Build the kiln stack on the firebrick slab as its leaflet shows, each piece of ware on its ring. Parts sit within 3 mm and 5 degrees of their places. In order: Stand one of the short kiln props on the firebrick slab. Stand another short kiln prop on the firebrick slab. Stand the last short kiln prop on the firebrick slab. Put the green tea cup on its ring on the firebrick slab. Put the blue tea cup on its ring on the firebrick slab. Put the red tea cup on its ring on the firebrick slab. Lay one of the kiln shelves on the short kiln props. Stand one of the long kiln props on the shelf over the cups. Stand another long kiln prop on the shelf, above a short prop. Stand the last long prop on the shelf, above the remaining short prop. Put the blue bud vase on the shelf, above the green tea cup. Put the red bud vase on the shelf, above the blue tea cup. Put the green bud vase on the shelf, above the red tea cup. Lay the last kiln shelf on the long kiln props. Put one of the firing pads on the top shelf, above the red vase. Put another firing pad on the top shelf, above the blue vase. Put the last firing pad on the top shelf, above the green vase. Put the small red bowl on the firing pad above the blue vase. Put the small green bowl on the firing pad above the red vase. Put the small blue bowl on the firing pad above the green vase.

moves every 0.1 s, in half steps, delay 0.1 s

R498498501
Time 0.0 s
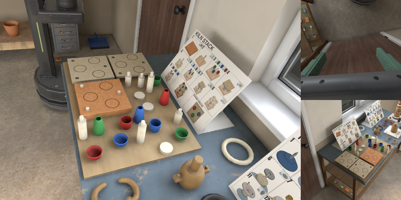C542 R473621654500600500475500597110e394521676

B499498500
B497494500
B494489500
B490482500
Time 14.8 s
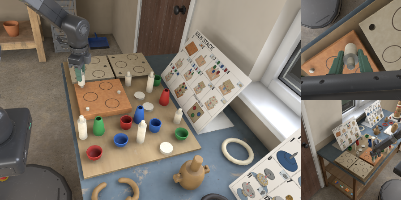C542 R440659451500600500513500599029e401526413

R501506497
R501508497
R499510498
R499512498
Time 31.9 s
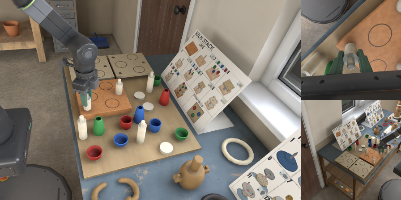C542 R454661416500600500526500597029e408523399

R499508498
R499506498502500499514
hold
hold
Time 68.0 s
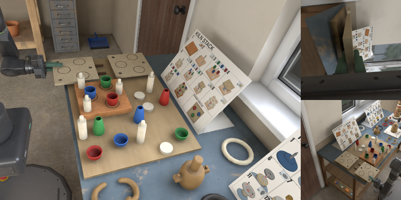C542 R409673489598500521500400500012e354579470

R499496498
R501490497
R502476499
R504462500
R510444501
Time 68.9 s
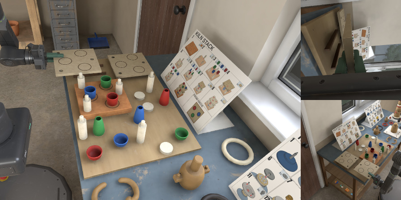C542 R412659490598502521502400500012e359564463

R534444482500500493500
R541458467
R547468449
R551480433
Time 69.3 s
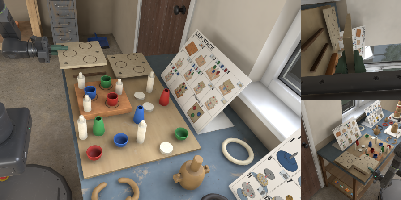C542 R419647487598501521501400500012e365553456

R555488421
R557494415
R558496413
R557496415
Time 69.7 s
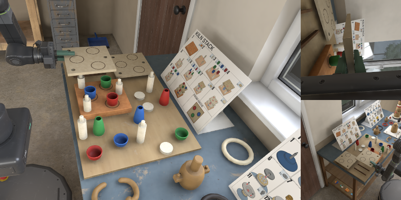C542 R431645471598501522501400500012e373550453

R553496420
R545496427
R540496437
R532498448
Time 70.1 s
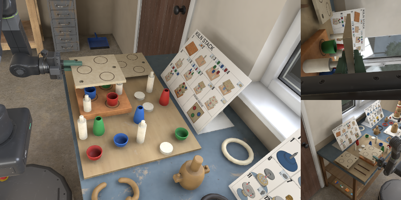C542 R443645454598501522501400500012e382551454

R525500460
R516502472
R507504484
R501502495
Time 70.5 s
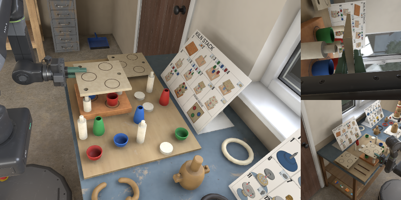C542 R449646445598501521501400500012e389554457

R501500497500500493500
R501496497499500491500
hold
hold
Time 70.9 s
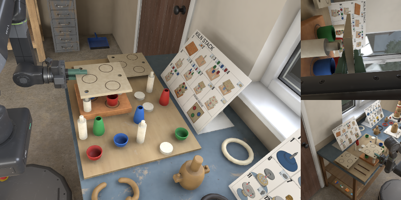C542 R449647444598500521500400500012e390557459

R499498498498502492500
R497500499
R497502499
R499504498
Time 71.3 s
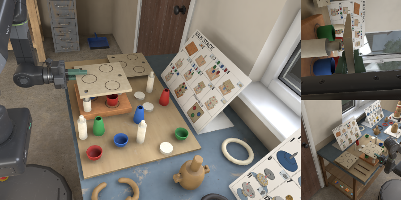C542 R449648445598499520499400501012e389558460

R501506497
R501508497500500493500
R501510497
R499510498
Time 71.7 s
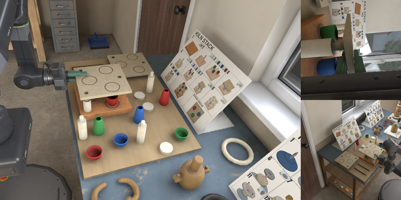C542 R449650444598498520498400500012e390562463

R499510498
R499508498
R499506498
R499504498
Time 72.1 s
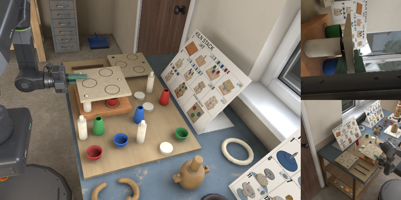C542 R449653445598498520498400500012e390566466

R499502498
R501500497500500500518
R501498497
hold
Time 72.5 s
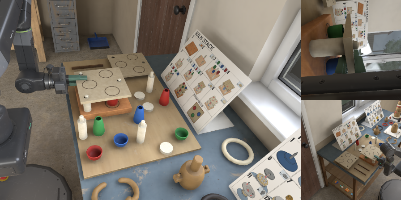C542 R449655445598500520500400500012e390567466

hold
hold
hold
R499500498
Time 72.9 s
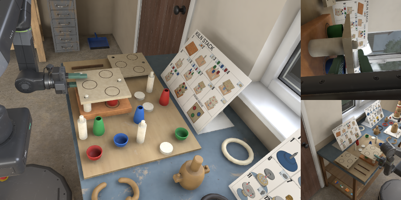C542 R449655444598499520499400500030e390568467

R491500496
R480500493
R464500491
R453500488
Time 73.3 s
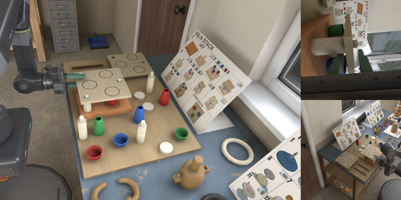C542 R447655444598498520498400500030e388568467

R446500488
R446498488
R461494488
R477484493501500502500
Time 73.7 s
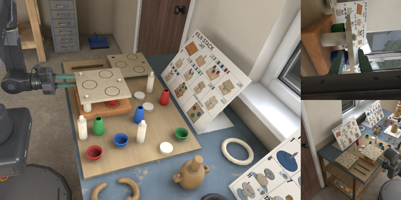C542 R436655442598498520498400501030e373570469

R491460496506496506500
R496438498512492512500
R509432492515492521500
R522440487513490530500
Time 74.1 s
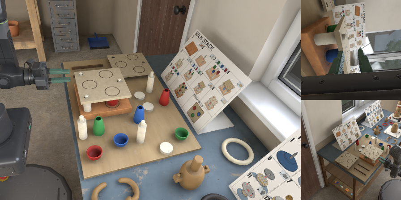C542 R432647441597502523503400496030e369557459

R536460479508492533500
R547478473501492534500
R553492469497492534500
R559500463493492535500
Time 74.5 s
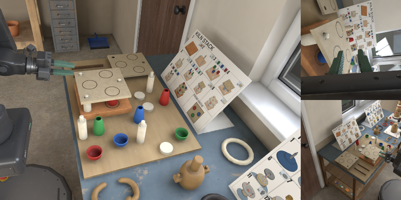C542 R439638437593523530527404491030e381530428

R564504460489490532500
R567504456487488529515
R566506454482484525500
R565506457477482520500
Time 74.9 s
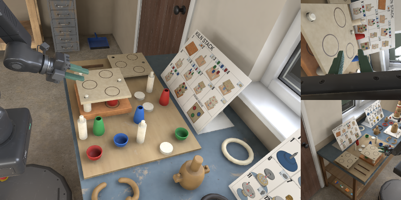C542 R453639429582547534549413501030e389519396

R562504459476480519500
R557504462475480517500
R549506464476478514500
R544506469476476514500
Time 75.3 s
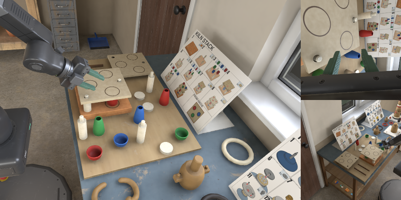C542 R467639420569564535559423523045e389517384

R541506471476476514500
R539506472478476513500
R537506471478476513500
R535504472478476513500
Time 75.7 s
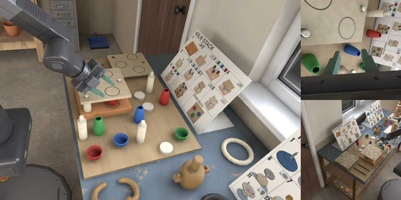C542 R476640414555576535560436547045e393518383

R531504475478476513500
R531504477479476512500
R531502477479474512500
R530502476480474514500
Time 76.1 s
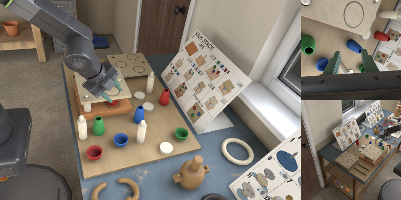C542 R483641408540586530555451568045e400519384

R528502477479476515500
R526502478479476515500
R526500478479474515500
R527500475479474515500
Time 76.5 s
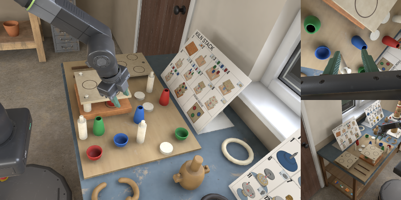C542 R490642403525594523544468584045e409521385

R530500473479476515500
R534500471480478517500
R544502465480480517500
R557504459480482514500
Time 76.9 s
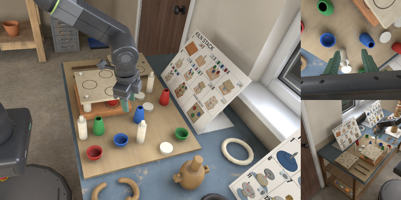C542 R496642397509599511530487594045e419525387

R557510459486490511500
R548516467491498505500
R530520480
R509518492
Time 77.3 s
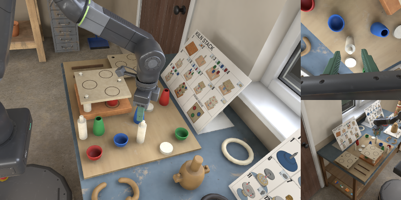C542 R509644389500600500523500597045e433532388

R499510498
R498502501500500500500
hold
hold
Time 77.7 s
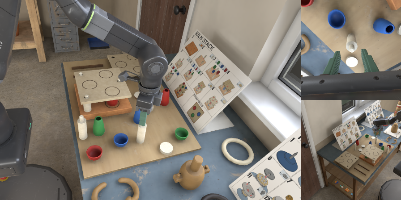C542 R510647388500600500523500597045e435533388

hold
hold
hold
R496498500
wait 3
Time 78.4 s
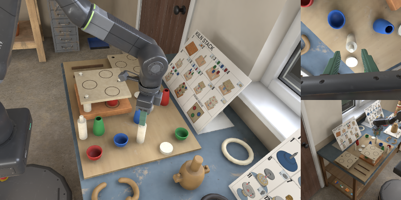C542 R510647388500600500523500597045e435533388

R497508502
R497520502
R497538502
R495552503501502502500
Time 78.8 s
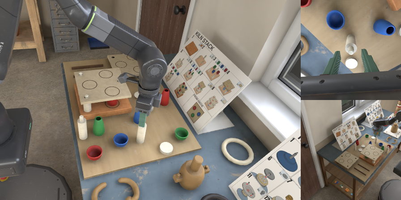C542 R510650388500600500523500597045e436534388

R497552502
R497546499
R497532499
R498518501
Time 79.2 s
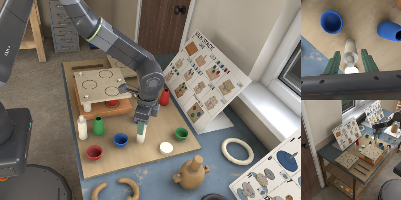C542 R509661388499600500524500597045e442538390

R498508501
hold
hold
R497498499500500500479
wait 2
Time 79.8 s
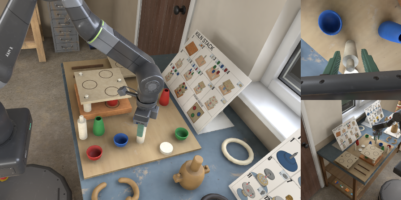C542 R509663389499600500524500597045e444539390

hold
hold
hold
R500496500500500500493
R498486501500500500504
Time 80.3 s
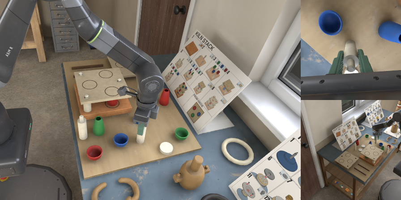C542 R509663389499600500524500597029e444539390

R496474500
R489452504
R476434510
R455428522
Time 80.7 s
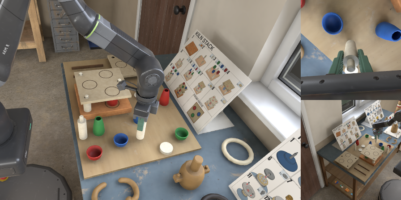C542 R508656389499600500524500597029e440536390

R435434531
R420446538
R413456542
R410466544
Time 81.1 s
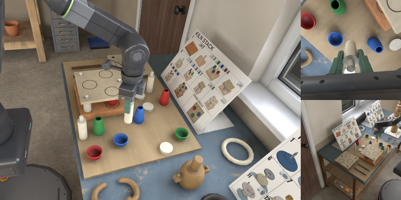C542 R493643396500600500524500597029e424527390

R410472544
R410474544
R408474545
R410476544
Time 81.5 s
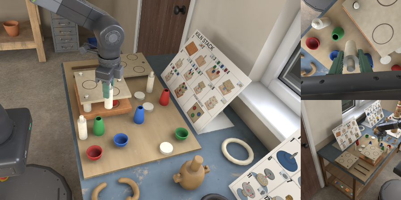C542 R474637406500600500524500597029e406521389

R415478541
R430486534
R445494528
R466504518
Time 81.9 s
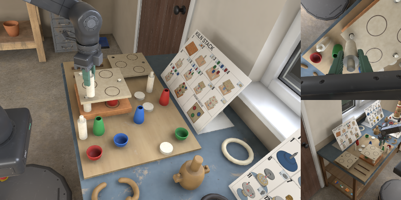C542 R457633415500600500524500597029e392518385

R485510506
R497508502
hold
hold
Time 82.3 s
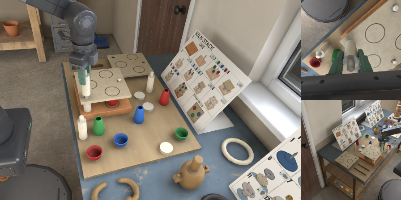C542 R454635416499600500524500597029e390517384

hold
hold
hold
R502500499
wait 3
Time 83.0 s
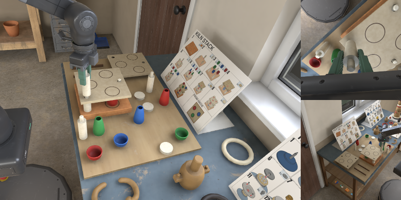C542 R454635416499600500524500597029e390517384

R499502498
R499504498
R497508499
R497510499
R499512498
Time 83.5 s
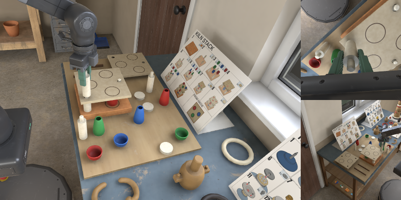C542 R454636416499600500524500597029e391518385

R499510498
R499508498
R500506500500500500514
R500502500
